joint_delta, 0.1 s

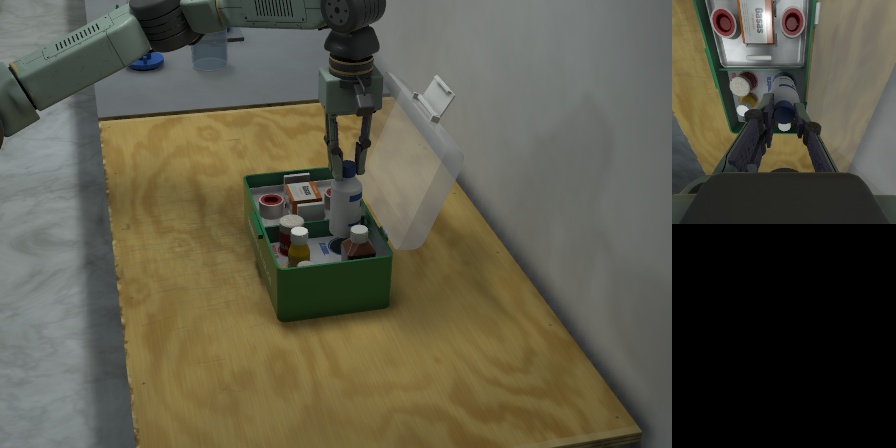R joints 1 112 86 66 71 103 36, 709 -358 197, 0 0 -100, 96 -27 0, 24. Torso joints 549. Base. Camera 15 -1486 883, 44 74 -51, 86 -50 2

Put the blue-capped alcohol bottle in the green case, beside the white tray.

R494486507520510480492498 B500500500
